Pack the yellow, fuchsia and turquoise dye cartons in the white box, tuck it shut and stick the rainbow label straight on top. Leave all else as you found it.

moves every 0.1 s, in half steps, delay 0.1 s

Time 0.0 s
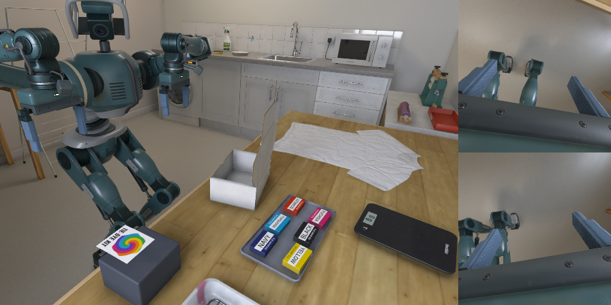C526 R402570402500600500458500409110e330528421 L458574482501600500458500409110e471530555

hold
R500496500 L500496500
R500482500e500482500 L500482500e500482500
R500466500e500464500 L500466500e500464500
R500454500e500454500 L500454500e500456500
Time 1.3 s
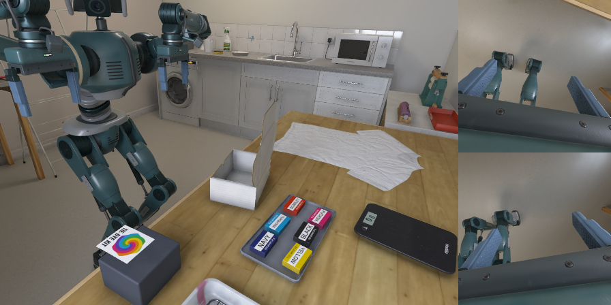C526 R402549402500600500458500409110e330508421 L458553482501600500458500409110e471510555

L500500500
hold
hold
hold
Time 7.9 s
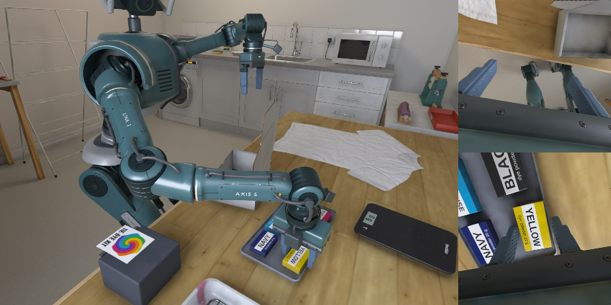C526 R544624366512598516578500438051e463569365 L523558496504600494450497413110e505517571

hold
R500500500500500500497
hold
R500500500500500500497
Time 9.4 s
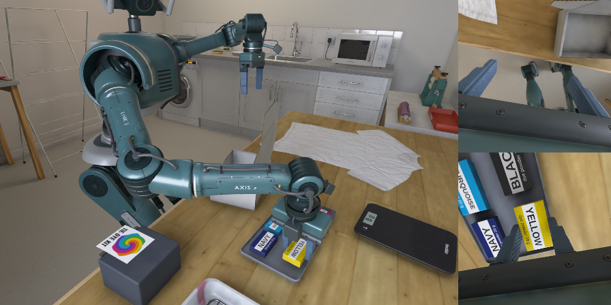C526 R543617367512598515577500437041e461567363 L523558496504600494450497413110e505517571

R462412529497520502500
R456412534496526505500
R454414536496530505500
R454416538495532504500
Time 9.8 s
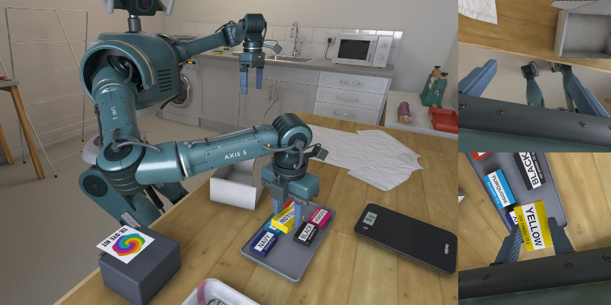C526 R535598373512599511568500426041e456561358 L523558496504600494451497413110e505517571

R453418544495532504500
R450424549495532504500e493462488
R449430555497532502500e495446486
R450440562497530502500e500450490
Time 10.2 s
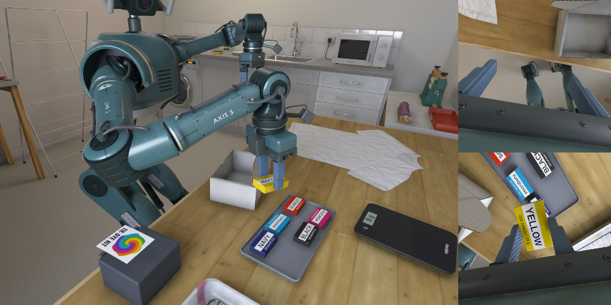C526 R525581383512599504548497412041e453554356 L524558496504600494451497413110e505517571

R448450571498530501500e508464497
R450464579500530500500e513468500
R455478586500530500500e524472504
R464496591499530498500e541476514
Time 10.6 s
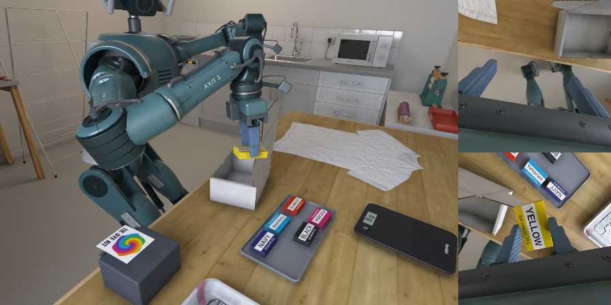C526 R514570397512599499527495404041e454546354 L523558496504600494450497413110e505517571

R475514595500528497500e550484519
R488530595502528496500e561488529
R500544591502528496500e568498536
R512556587502526496500e573516545
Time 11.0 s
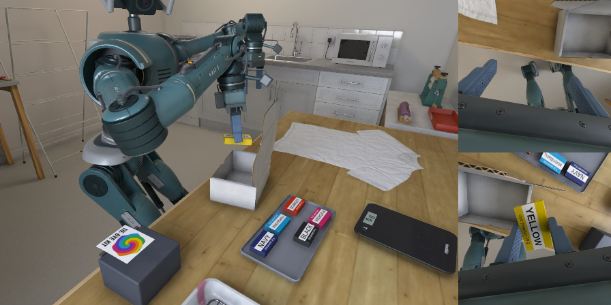C526 R508572417514599495505494400041e465542358 L523558496504600494450497413110e505516571

R518562582504526495500e569528550
R525564577505528494500
R527566573505526494500
R527564570504524495500
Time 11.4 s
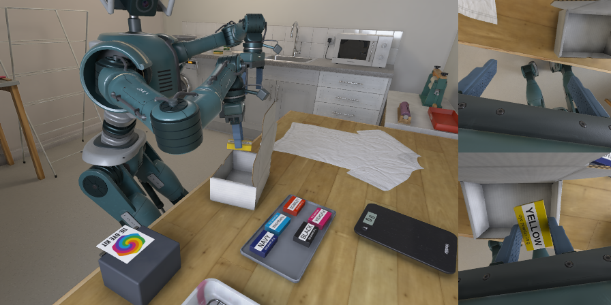C526 R511585435516598493484496401041e480547369 L523558496504600494451497413110e505517571

R524558563504522495500
R518544546505516496500
R512528529503508498500
R505514514
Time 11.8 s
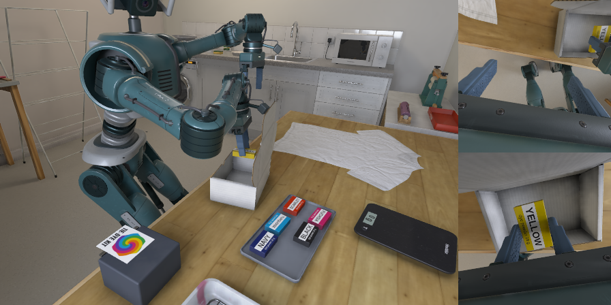C526 R516597449518598493469499405041e489554380 L524558496504600494451497413110e505517571

hold
R500498500502500499500
hold
R500502500
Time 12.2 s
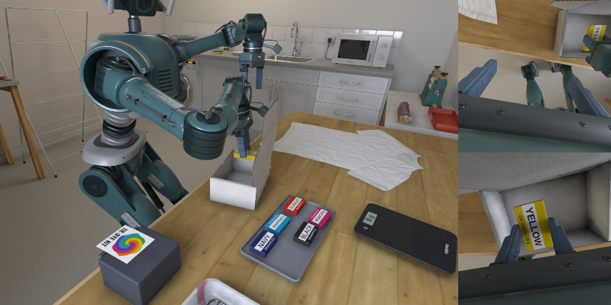C526 R517599450519598494468500405041e489556382 L523558496504600494450497413110e505517571

R499512498
R500526497
R501546494
R501566494
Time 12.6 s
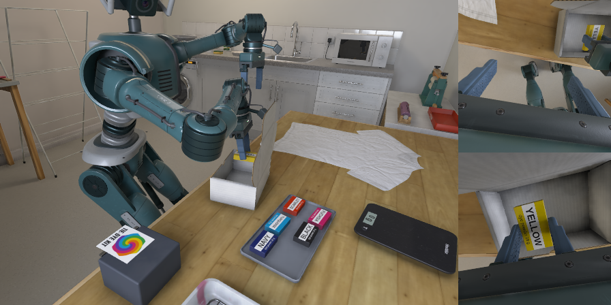C526 R517602450519598494468500405041e489557381 L523558496504600494450497413110e505517571

R501574494e488524497
R501574494
R499562496
R499546498
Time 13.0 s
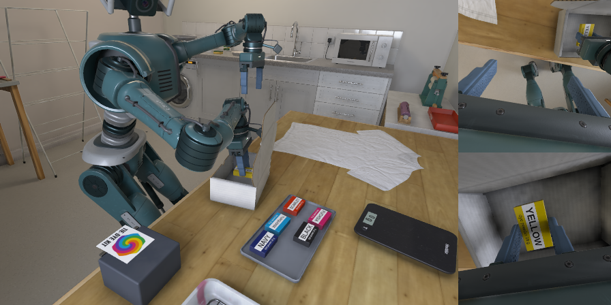C526 R517617449519598494467500405041e486563380 L523558496504600494451497413110e505517571

R502524499
R500510500
R500504500
R500502500500502500513
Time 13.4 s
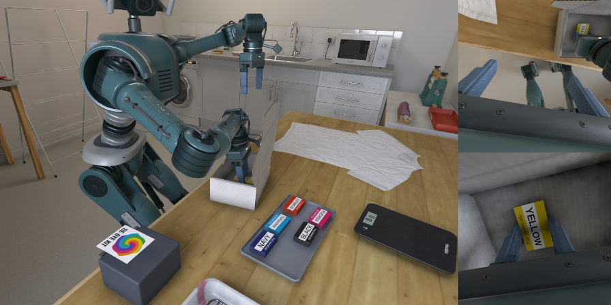C526 R517624449519598494468500405041e485566380 L523558496504600494450497413110e505517571

hold
hold
hold
hold
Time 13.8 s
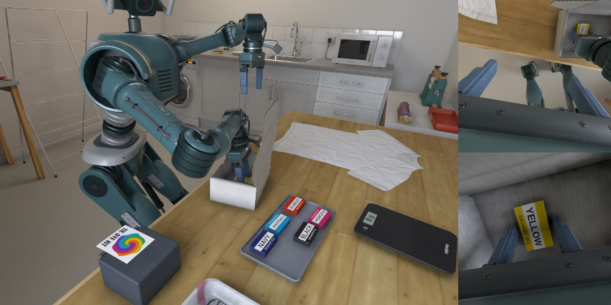C526 R517624449519598494467500406054e485566381 L523558496504600494451497413110e505517571

hold
R500484500
R500464500
R500436500500498500500
R500414500500496500500
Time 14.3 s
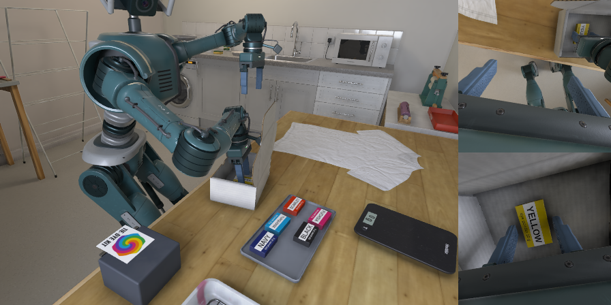C526 R517620449519598494467500406054e485564380 L523558496504600494450497413110e505517571

R500400500500490500500
R500394500502484499500e512442493
R502392499500478497500
R502390496500472497500
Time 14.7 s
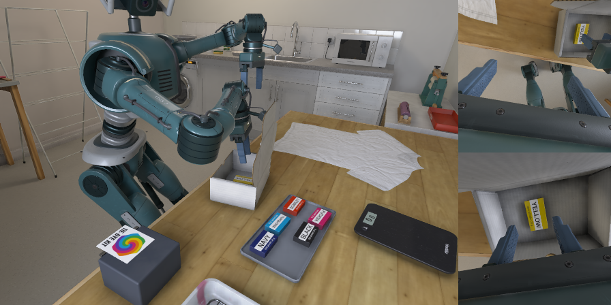C526 R517600449520598496474501403054e487555379 L523558496504600494450497413110e505517571

R498394491500470497500
R498396484500470497500e491434482
R497396477500470497500e482428474
R501398472500470497500e477440477
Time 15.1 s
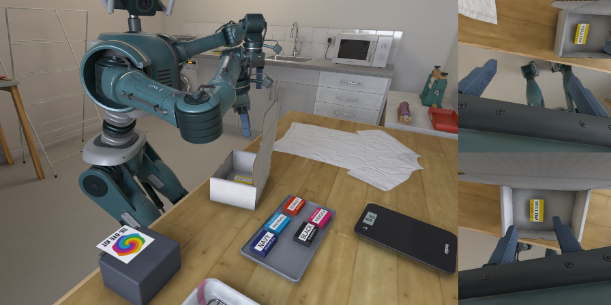C526 R517576447523597501496502400054e487542376 L523558496504600494450497413110e505517571

R513406465500472497500e473450475
R529416459499472498500e473452478
R553434454499472498500
R570460450499472498500
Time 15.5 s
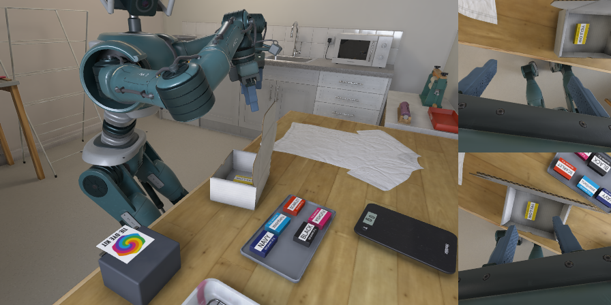C526 R520555439524597506518502402054e481529370 L523558496504600494451497413110e505517571

R583488448499472498500
R587512450499472498500
R584536452497474500500
R577554455497474500500
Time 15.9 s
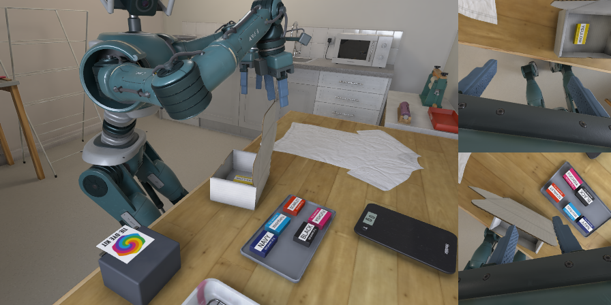C526 R537550428523597512539502408054e481530370 L523558496504600494450497413110e505517571

R568570457497474500500
R558582457496476501500e505530504
R549590462496476501500e500528500
R543596464497476500500e502538503
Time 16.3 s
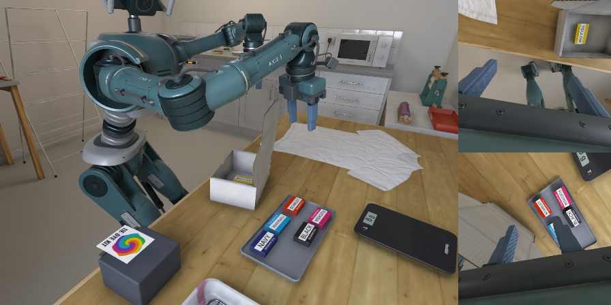C526 R552564418520597514555501417054e483536371 L523558496504600494450497413110e505517571

R535598467497476500500e505544506
R533600467497476502500
R530598467497478502500
R528598468497480502500
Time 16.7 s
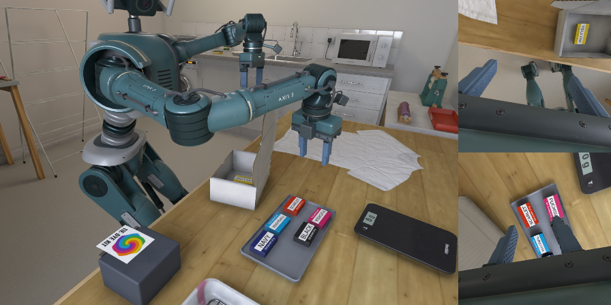C526 R560585411516598516570500428054e484544373 L523558496504600494450497413110e505517571

R527594469498484501500
R526586472497490500500
R520564477
R512542486
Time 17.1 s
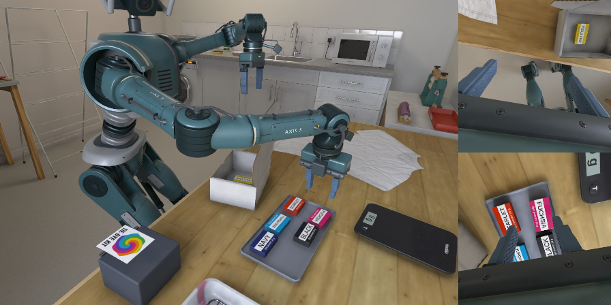C526 R566606404512598516578500437054e487552377 L523558496504600494450497413110e505517571

R505520494500500500500
hold
hold
hold
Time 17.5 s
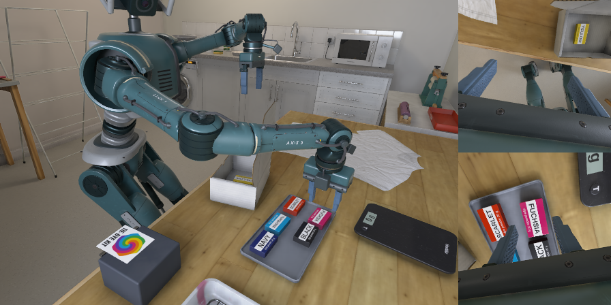C526 R568612402512598516578500438054e488555379 L523558496504600494450497413110e505517571

hold
hold
R500514500
R500530500
R498546501
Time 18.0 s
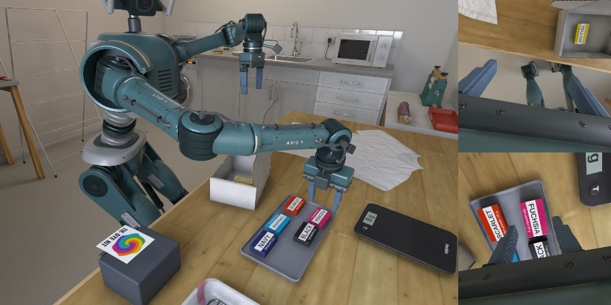C526 R568613402512598515578500437054e488555379 L523558496504600494450497413110e505517571

R498552501
R500542500
R500524500
R501510502
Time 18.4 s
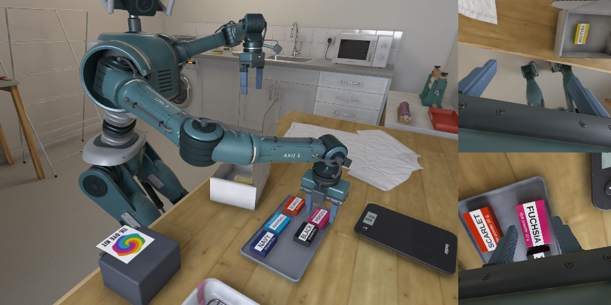C526 R568622402512598516578500437054e488559381 L523558496504600494450497413110e505517571

hold
R500500500
R499500498500502500497
hold
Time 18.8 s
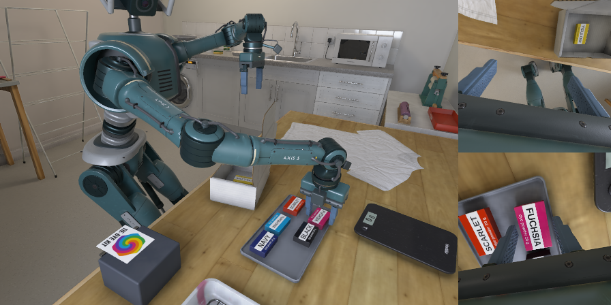C526 R568624403512598515578500437054e488560381 L523558496504600494450497413110e505517571

R500500500
R500500500500500500497
hold
R500500500500500500497
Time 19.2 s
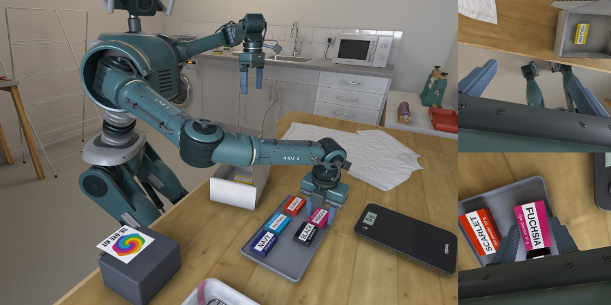C526 R568624402512598515577500437048e488560381 L523558496504600494450497413110e505517571

hold
R500500500500500500497
Re500492497
R500500500500500500497
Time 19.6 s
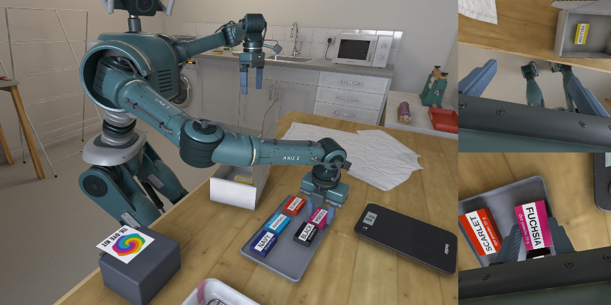C526 R568624402512598515577500437042e488560381 L523558496504600494450497413110e505517571

R500498500
hold
hold
hold
R500486500
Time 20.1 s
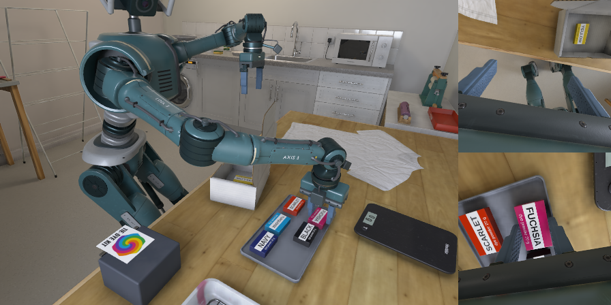C526 R568624402512598515577500437041e488559381 L523558496504600494451497413110e505517571

R497468500500502500500
R488442497500510500500
R477424493498516501500
R460414488500522503500
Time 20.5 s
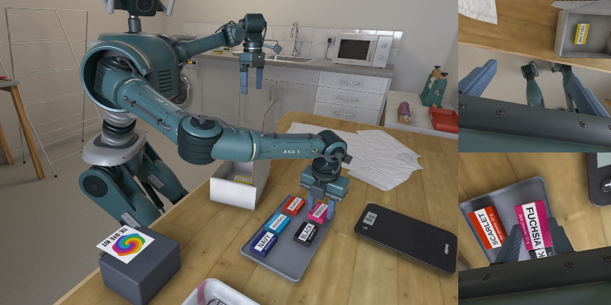C526 R567617402513598515575500434041e486556378 L524558496504600494450497413110e505517571

R448418485500526503500
R439418484500528503500
R435418485498530504500
R432420484498530504500e455466462
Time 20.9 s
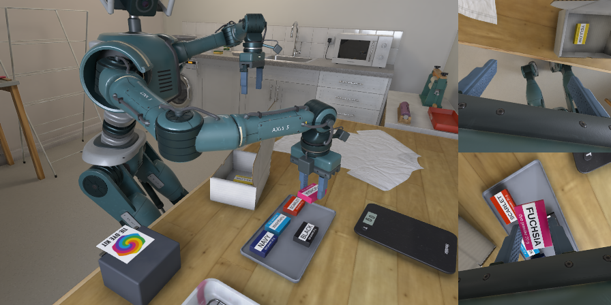C526 R556598399514598511562500422041e478550368 L523558496504600494450497413110e505517571

R431424486500528503500e451462463
R429426490500528503500e453468468
R424430496500530503500
R420436504498530501500
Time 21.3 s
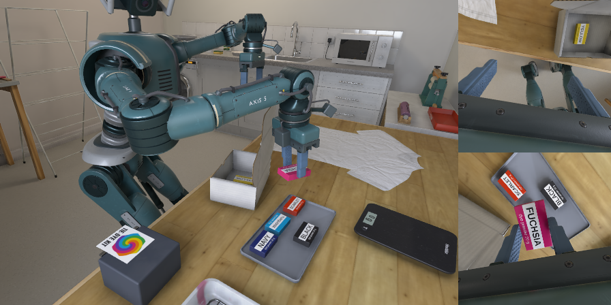C526 R541581396514599507543500410041e467542360 L523558496504600494450497413110e505517571

R415444515498528501500
R415458528500528500500
R415472541500528500500
R422494553500528500500
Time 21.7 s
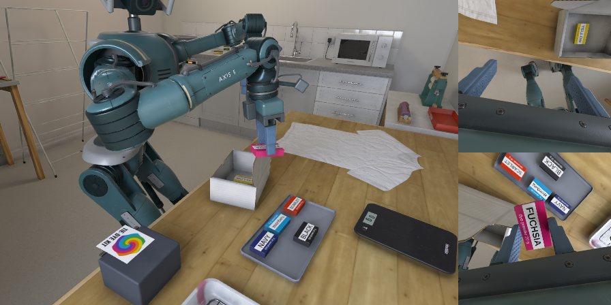C526 R523569399516599502522499403041e457539355 L523558496504600494450497413110e505516571

R434516564500528500500
R451540571503528500500
R471558571502528499500
R493572566502528499500e550522522
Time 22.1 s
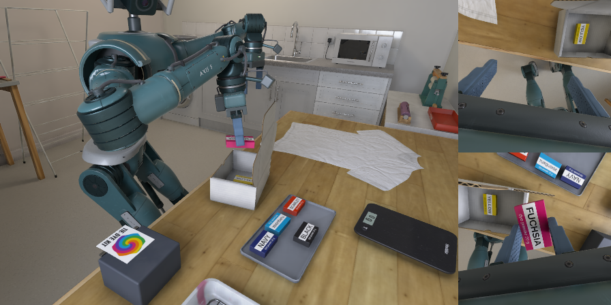C526 R508572412517599499501498400041e456539355 L523558496504600494451497413110e505516571

R508580562502528499500e555526525
R515586559500528497500
R518588552502526496500
R518594542502522496500
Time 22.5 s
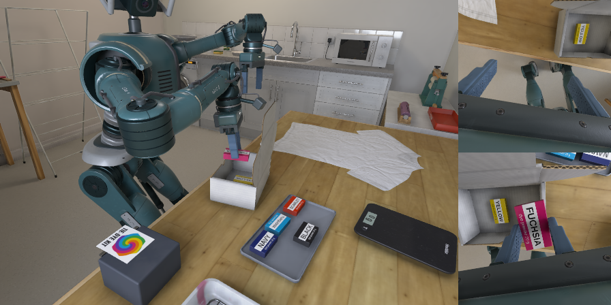C526 R509589426518598495480498402041e468545361 L523558496504600494451497413110e505517571

R513594530502516499500
R508598519502510499500
R503594510
R501576504e496528508
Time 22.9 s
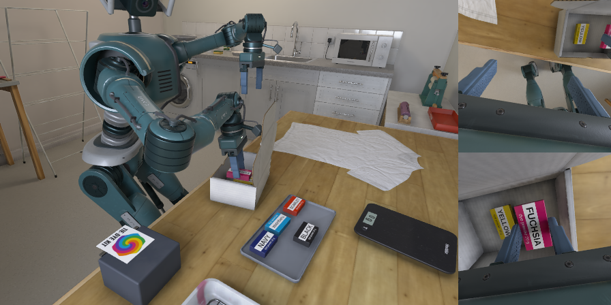C526 R512610433518598493467500406041e474556367 L523558496504600494450497413110e505517571

R500558500e496516505
R500536500
R499516498
R500504500
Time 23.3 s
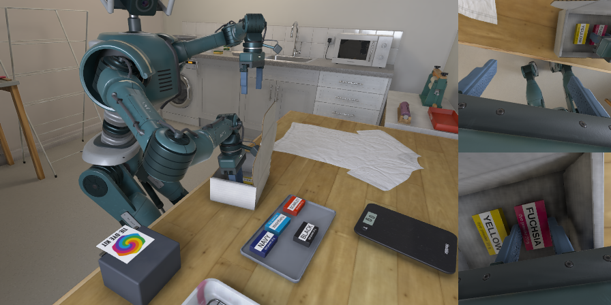C526 R512624433519598493467500406041e473561368 L523558496504600494450497413110e505517571

R500500500500500500513
hold
hold
R500500500
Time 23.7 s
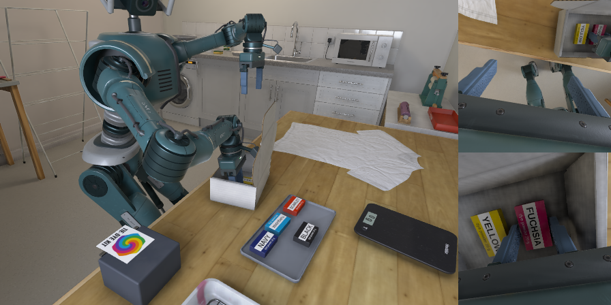C526 R512624433519598493467500406050e473561368 L523558496504600494450497413110e505517571

hold
hold
R500484500
R500462500
R499434496498496501500
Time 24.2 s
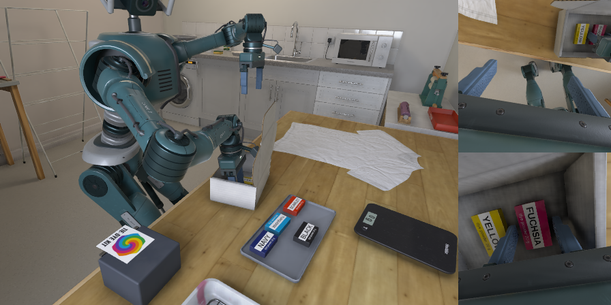C526 R512623433519598494467500406054e473561368 L523558496504600494451497413110e505517571

R496416488498490504500
R488410469497480510500
R481418449495472514500
R473428427495468516500
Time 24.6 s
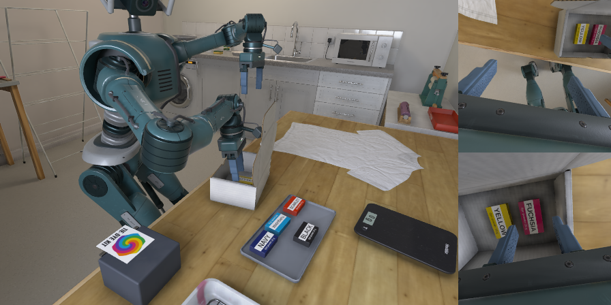C526 R511606430516599494475498403054e472553364 L524558496504600494450497413110e505517571

R468440413495466516500
R472450405495466516500
R479456402494466518500
R495466400494466518500
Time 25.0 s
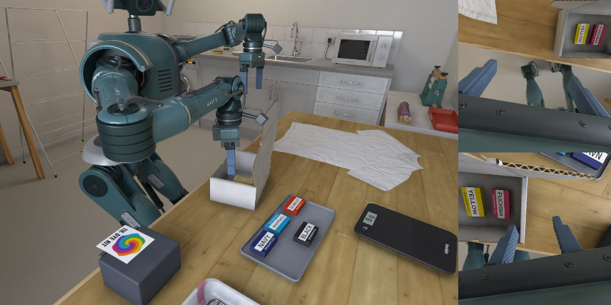C526 R504592412506600493500493400054e457544355 L523558496504600494450497413110e505517571

R515476399495464516500
R539490404494464518500
R559504413494466518500
R576520428494464518500e554502517
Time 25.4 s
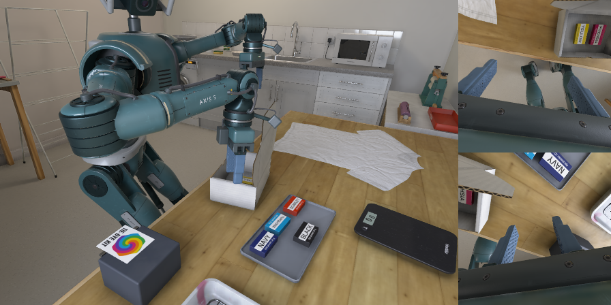C526 R507587390495599490527491404054e449541352 L523558496504600494450497413110e505517571

R586530441492464516500
R590538460493464513500
R586550481494464515500
R572558515492464516500
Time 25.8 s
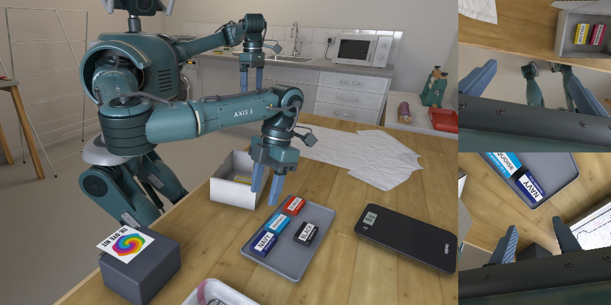C526 R525592377486598484552493415054e463543358 L523558496504600494451497413110e505517571

R554562544492464516500
R533560568494466512500
R515554577495472509500
R506538563496482508500
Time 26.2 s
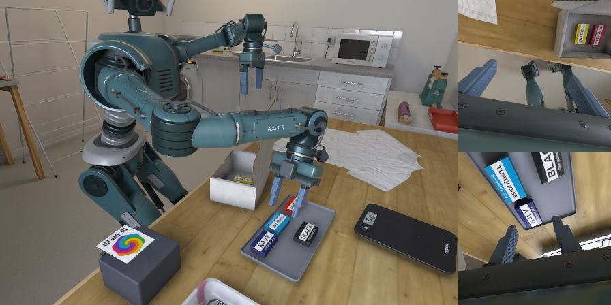C526 R536605385480595476573498432054e479548368 L524558496504600494450497413110e505517571

R502524542498490504500
R500512520
R501504507500498500500
hold
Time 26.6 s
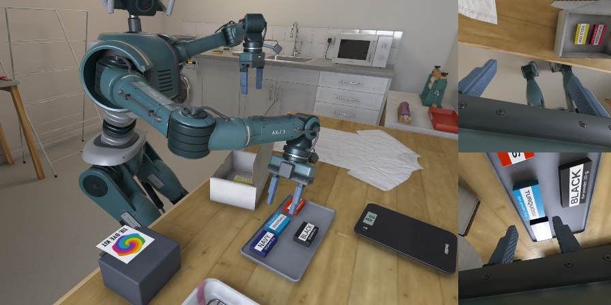C526 R537611395479594472579500439054e484551374 L523558496504600494450497413110e505517571

R500500500
R500504500
R500516500
R501532502e504506505
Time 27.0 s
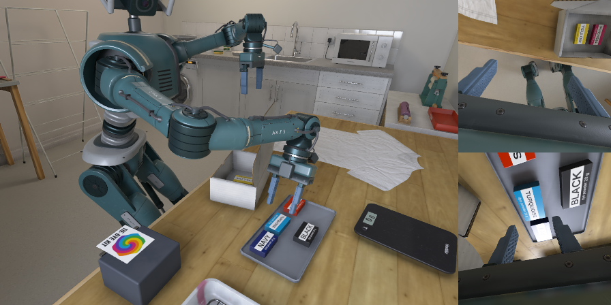C526 R537611395479594472579500439054e484551374 L523558496504600494450497413110e505517571

R501546502
R502552503
R500544503
R500526500
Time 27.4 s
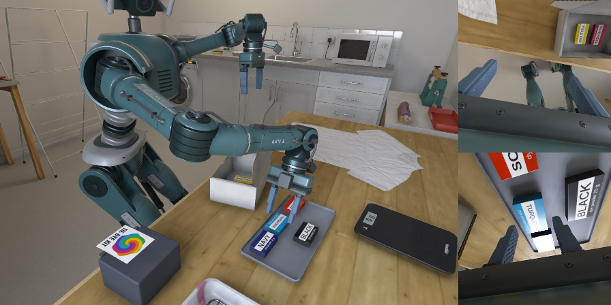C526 R537620395478594472579500439054e485554375 L523558496504600494451497413110e505517571

R500510500
hold
hold
R500500500500498500497
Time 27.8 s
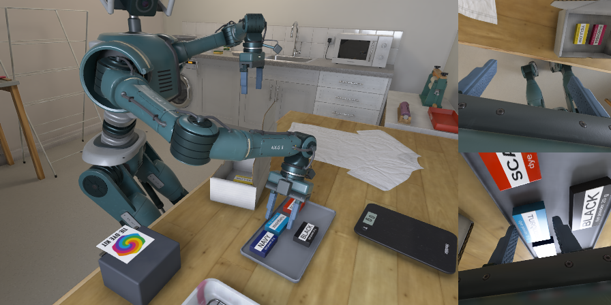C526 R537624395479594472579500439054e485556376 L523558496504600494451497413110e505517571

R500500500500500500496
R500500500500500500500
R500500500500500500497
hold
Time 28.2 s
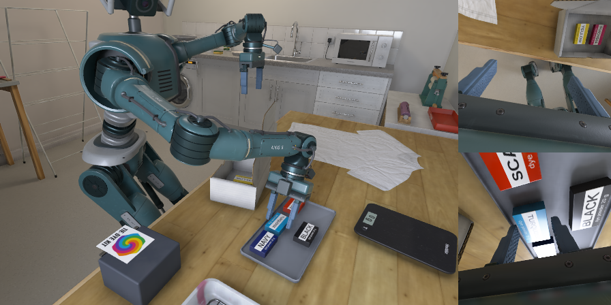C526 R537624396479594472580500439047e485556376 L523558496504600494450497413110e505517571

R500500500500500500497
hold
R500500500500500500497
hold
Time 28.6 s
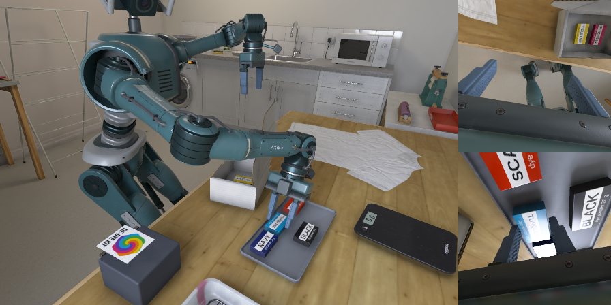C526 R537624396479594472580500439041e485556376 L523558496504600494450497413110e505517571

R500500500500500500497
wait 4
R502484499
R504466495500498500500
R512440486499492498500
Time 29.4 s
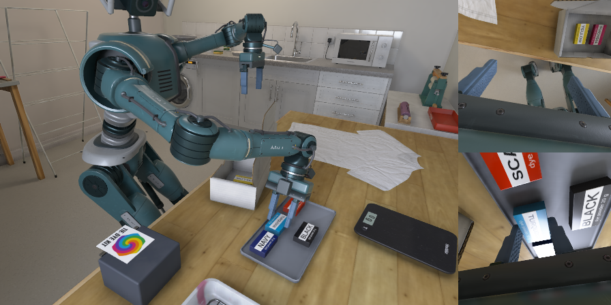C526 R538622395479594472580500439041e485556376 L523558496504600494450497413110e505517571

R518422478499484498500
R525416468498476497500
R530418461496468495500
R528420461496464495500e489454483
